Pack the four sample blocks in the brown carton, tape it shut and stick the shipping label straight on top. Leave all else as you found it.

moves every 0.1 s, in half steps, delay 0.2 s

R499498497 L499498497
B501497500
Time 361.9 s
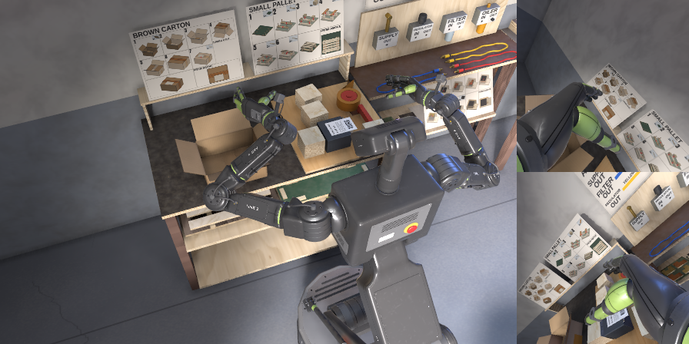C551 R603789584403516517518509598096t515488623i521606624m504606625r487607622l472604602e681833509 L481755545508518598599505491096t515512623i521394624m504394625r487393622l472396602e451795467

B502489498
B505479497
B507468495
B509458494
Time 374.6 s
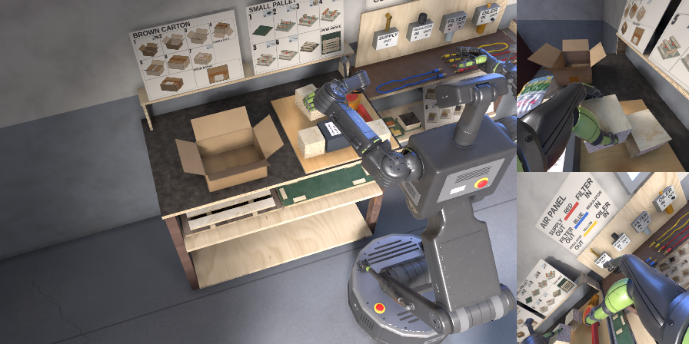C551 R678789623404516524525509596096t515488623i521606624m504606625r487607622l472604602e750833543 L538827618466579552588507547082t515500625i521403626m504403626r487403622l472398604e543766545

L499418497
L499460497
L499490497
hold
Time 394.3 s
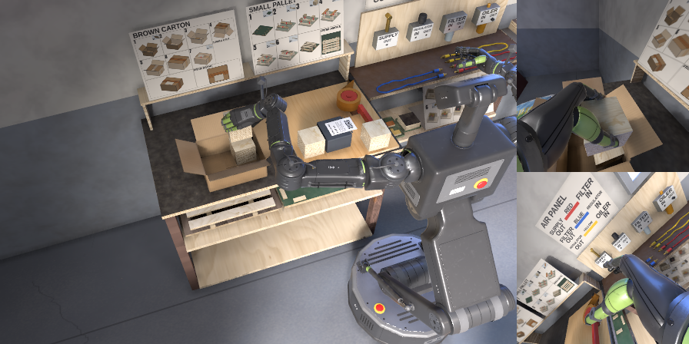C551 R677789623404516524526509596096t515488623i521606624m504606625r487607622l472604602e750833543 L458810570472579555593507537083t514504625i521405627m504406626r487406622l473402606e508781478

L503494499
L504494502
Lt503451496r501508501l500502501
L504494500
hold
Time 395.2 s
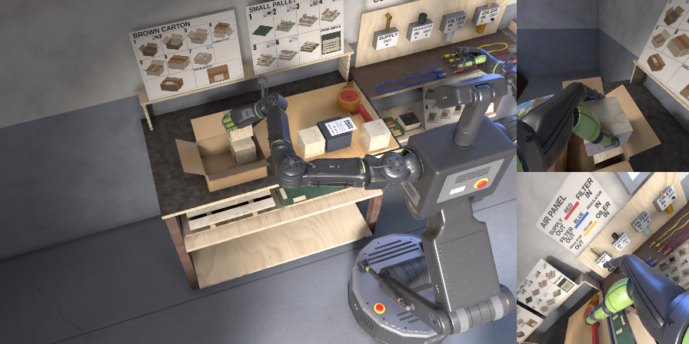C551 R677789623404516524526509596096t515488623i521606624m504606625r487607622l472604602e750833543 L458810571472579555593507537083t515504625i521404627m504406626r487406622l472402606e508781479

L407522463505500504500
L434540472e501504498
L465558485e498506504
L489568495e499508506
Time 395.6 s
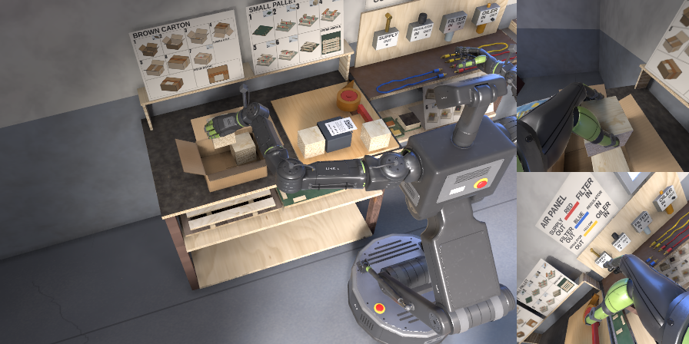C551 R677789623404516524526509596096t515488623i521606624m504606625r487607622l472604602e750833543 L439814564471577557593508537083t516504625i521404627m504406626r487406622l472402606e508783476

L499574497
L501570503
L500566504
L501560509
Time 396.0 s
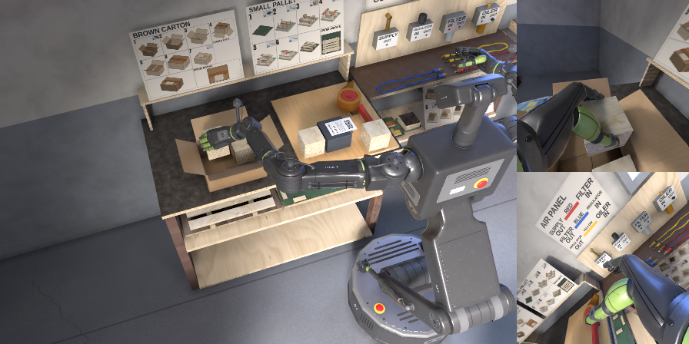C551 R677789623404516524526509596096t515488623i521606624m504606625r487607622l472604602e750833543 L434829563470576557593508537083t516504625i521404627m504406626r487406622l472402606e508784478

L501556509
L501542507t500451496r501507500l502502501
L501526503
L502508501
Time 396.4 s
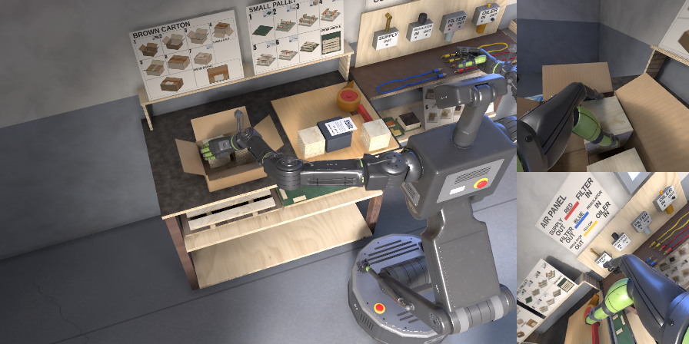C551 R677789623404516524526509596096t515488623i521606624m504606625r487607622l472604602e750833543 L434844565470576558593508537083t516504625i521405627m504406626r487406622l472402606e508787483

hold
hold
hold
Lt500463500i499513502m501511500r501506500l501502501
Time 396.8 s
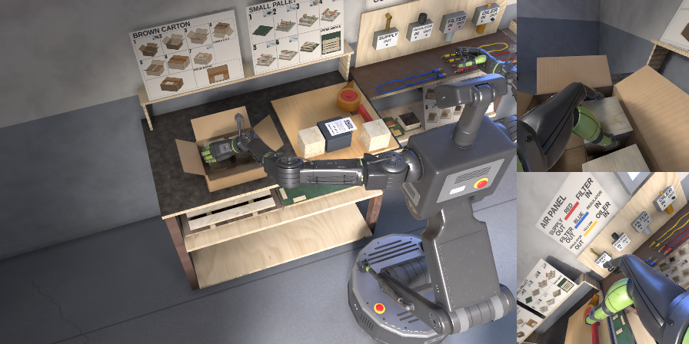C551 R677789623404516524526509596096t515488623i521606624m504606625r487607622l472604602e750833543 L434848565470576557592509537083t515504625i521405627m504406626r487406622l473402606e508789485

L501494498t500488502i500504501m500504500r500502500l500501500
L501480498t500501500i500499500m500499500r500499500l500499500
L502462496t500501500i500498499m500498500r500498500l500498499
L504442495
L506432492i499500500
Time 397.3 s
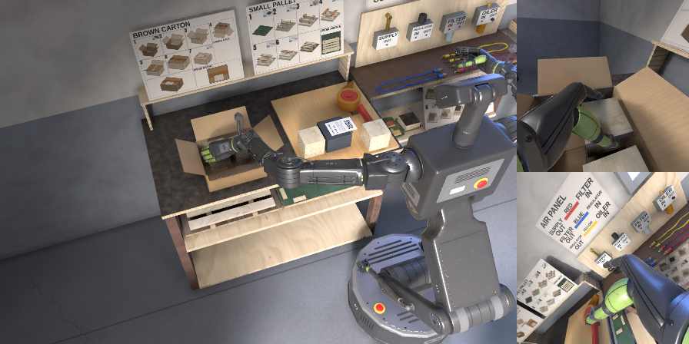C551 R677789623404516524526509596096t515488623i521606624m504606625r487607622l472604602e750833543 L433846565470576557592509537086t515506624i521405627m504405626r487405622l472402606e508788485

L510420482i500498499m500495499r500495500l500498499
L509410473t500501500i500495499r500494500
L509404473i501494499m500496500
L508402482499500502500t500501500i501493498m500498500
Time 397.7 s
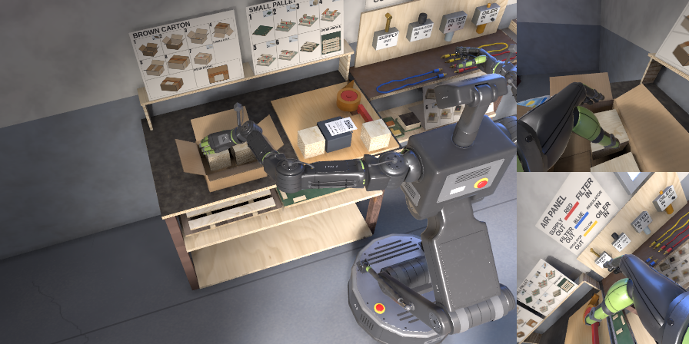C551 R677789623404516524525509596096t515488623i521606624m504606625r487607622l472604602e750833543 L435831562470576557592508537087t515506625i520407628m504402625r487401622l472399604e508786479

L504400491
L502406496
L502442501
L502478501
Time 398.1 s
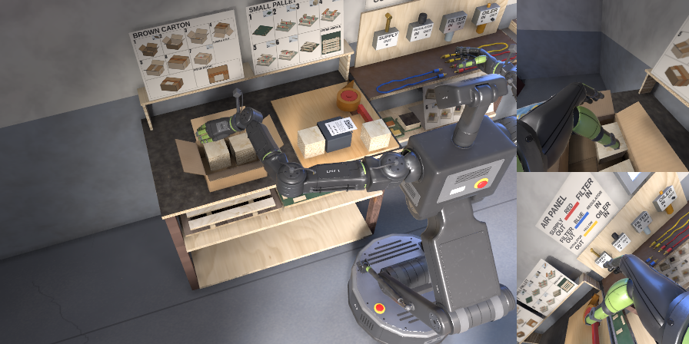C551 R677789623404516524526509596096t515488623i521606624m504606625r487607622l472604602e750833543 L435810559470576557592509537091t515507625i521403627m504399625r487399622l472399604e508783473

hold
hold
hold
hold
L502498501
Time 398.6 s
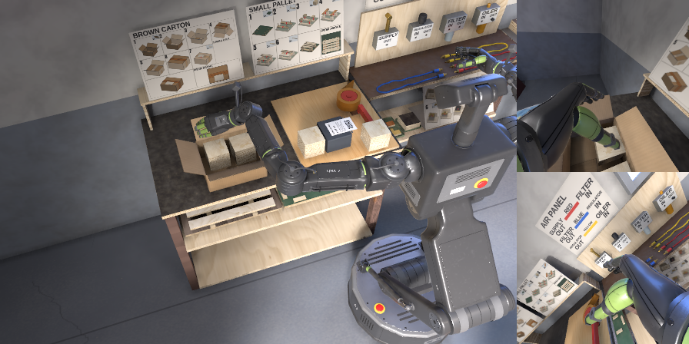C551 R677789623404516524526509596096t515488623i521606624m504606625r487607622l472604602e750833543 L436805559470576557592509537091t515507625i521403627m504399625r487399622l472399604e508782474

L502500501
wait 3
L504496502
L511494511503500499500
L522490529504502495500e500488515
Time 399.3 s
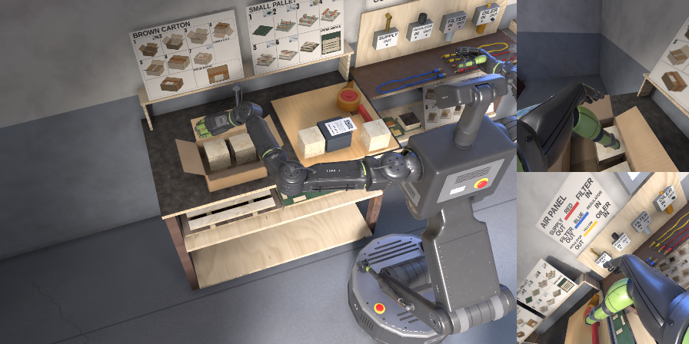C551 R677789623404516524526509596096t515488623i521606624m504606625r487607622l472604602e750833543 L436805559470576557592509537091t515507625i521403627m504399625r487399622l472399604e508782474

L538488549505504493500e500480526
L556482567507506490500
L575480584508508486500
L594480596507508483500
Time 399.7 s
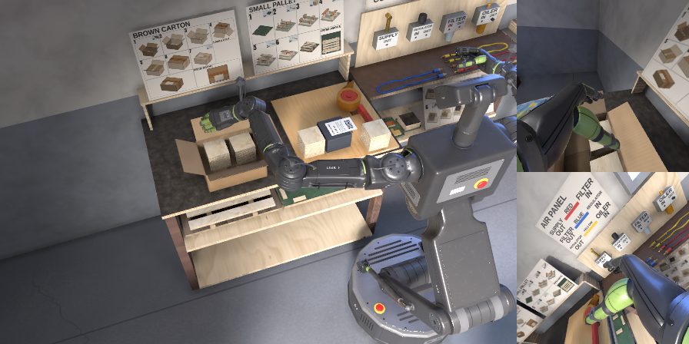C551 R677789623404516524526509596096t515488623i521606624m504606625r487607622l472604602e750833543 L441804567474575560593504536091t515507625i521403627m504399625r487398622l472399604e508780477

L614478605506510481500e508464569
L635476607504512480500e513458571
L653474604502510479500e520456580
L669480598499510478500e527456583
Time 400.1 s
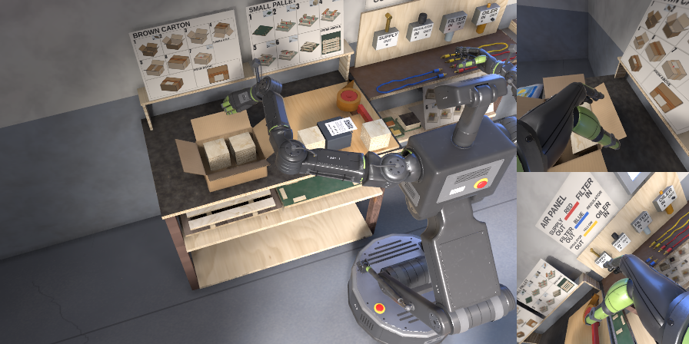C551 R677789623404516524526509596096t515488623i521606624m504606625r487607622l472604602e750833543 L463800589488575565595490530091t515507625i521403627m504399625r487398622l472399604e509774489

L683484587494512478500e537452587
L694488570489510480500e546450585
L700494551486508483500e555450584
L700500531482508486500e563450581
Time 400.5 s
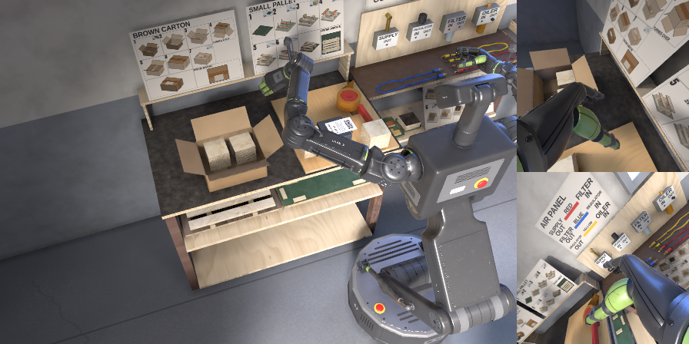C551 R677789623404516524526509596096t515488623i521606624m504606625r487607622l472604602e750833543 L502796609504577564594475523091t515507625i521403627m504399625r487398622l472399604e515765507

L695506511478506491500e572452576
L689512491476504494500e580456573
L677516473474502500500e583460566
L659520459474502504500e586462558
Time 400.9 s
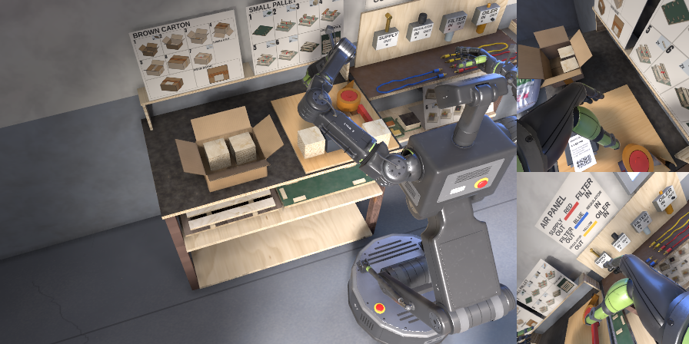C551 R678789623404516524526509596096t515488623i521606624m504606625r487607622l472604602e750833543 L545797615513584552593471523091t515507625i521403627m504399625r487398622l472399604e529754524

L641522449475500509500e588466548
L621522441475500513500e587474541
L603520437478498517500e583480535
L585518438480498517500e577482528
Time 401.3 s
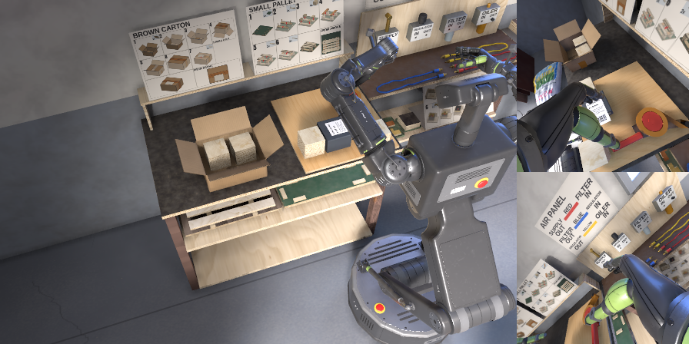C551 R678789623404516524526509596096t515488623i521606624m504606625r487607622l472604602e750833543 L578802605508593536594481528091t515507625i521403627m504399625r487398622l472399604e548745537

L569516440482498516500e571486522
L555514447487498516500e563490516
L541512454489498515500e554494512
L529508462492500514500
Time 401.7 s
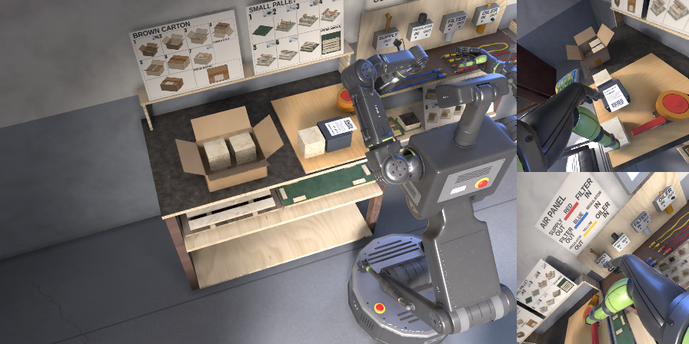C551 R678789623404516524525509596096t515488623i521606624m504606625r487607622l472604602e750833543 L596806592495597523595498531091t515507625i521403627m504399625r487398622l472399604e564741543

L521504472493500510500
L512500483
L503500493
L500498496500500500500
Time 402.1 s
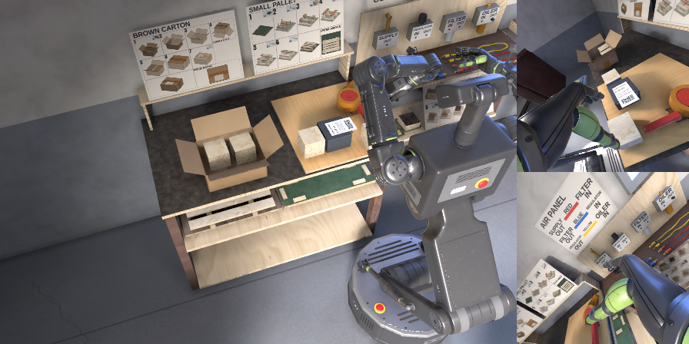C551 R678789623404516524525509596096t515488623i521606624m504606625r487607622l472604602e750833543 L602808585486597517595508531092t515507625i521403627m504399625r487398622l472399604e574740545

L499498497
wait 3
L497498497
L493498495
hold
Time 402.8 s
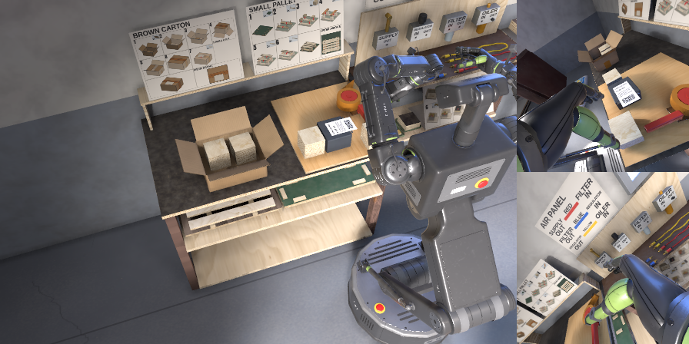C551 R678789623404516524526509596096t515488623i521606624m504606625r487607622l472604602e750833543 L602808585485597517595508531092t515507625i521403627m504399625r487398622l472399604e574740545

hold
hold
L501532498t500505498i500492497m500495500r500495500l500497498e496530520
L501568498e491556535
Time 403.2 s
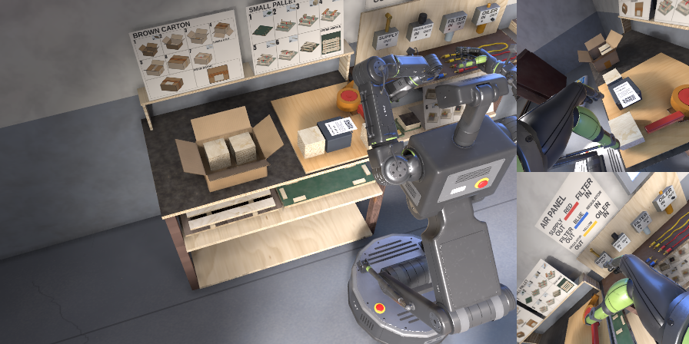C551 R678789623404516524526509596096t515488623i521606624m504606625r487607622l472604602e750833543 L601808584486597517595508532092t515507625i521403627m504399625r487398622l472399604e574740545

L498582499t500504499e489572541
L497580503500500500500e491570535
L497580501e490576533
L499574502e495570526
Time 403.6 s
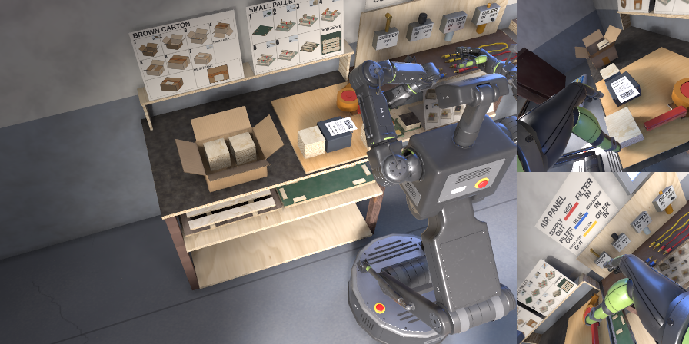C551 R678789623404516524526509596096t515488623i521606624m504606625r487607622l472604602e750833543 L602819584485597517595509531096t515512623i521399626m504394625r487394622l472396602e572750550

L498544499
L499514497
hold
hold
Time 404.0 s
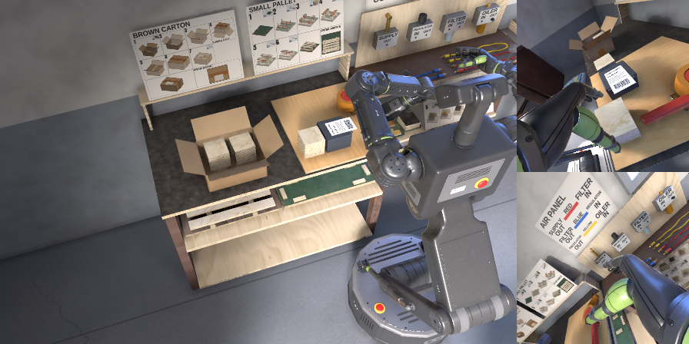C551 R678790623404516524526509596096t515488623i521606624m504606625r487607622l472604602e750833543 L601834585485597517594509531096t515512623i521399626m504394625r487393622l472396602e571763556

L495520502e497526507
L492542508500498500500e495544511
L492548509e495548511
L494540508e499538508
